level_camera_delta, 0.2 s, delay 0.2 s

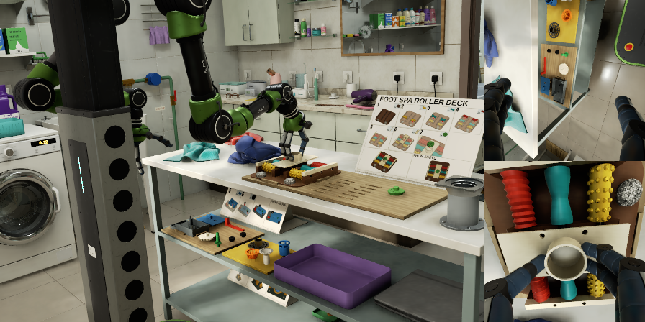R 165 422 1799, -1 100 -1, -76 -1 -66, 41, tips 0 -29 144, 12 29 147, -12 29 147. L -351 412 1853, 40 85 35, -64 53 -56, 126, tips 0 75 145, 12 -74 147, -12 -74 147. Base. Camera 509, -2 24 97, 100 7 0

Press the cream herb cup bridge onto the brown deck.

R501521500500500500485t500531487i500473490m500473490 L500500500i500500500 B500500500
